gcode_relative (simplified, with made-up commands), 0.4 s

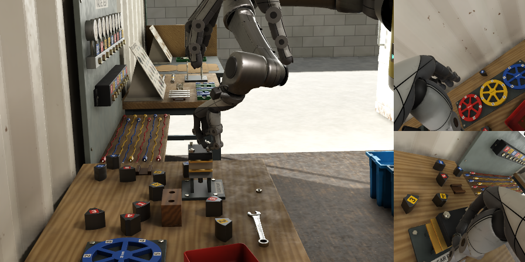R 528 -193 977, 0 0 -100, 63 -77 0, 0, tips 18 39 122, 19 62 124, 7 48 68, -11 46 60. L 499 343 1265, 0 0 -100, -100 0 0, 104, tips 9 10 133, 25 -112 135, 6 -113 135, -11 -113 131. Base. Camera 571 1071 1349, -1 -97 -25, -100 2 -2

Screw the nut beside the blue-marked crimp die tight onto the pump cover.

T1 G91 G1 X0.7 Y-0.2 Z3.9 A0.3 B0.2 C16.2 S7.6
T1 M100 (thumb) -1.2 -4.9 -0.1
T1 M100 (index) -1.0 5.2 -0.1
T1 M100 (middle) 0.0 -0.7 1.6
T1 M100 (ring) 0.0 -0.5 1.6
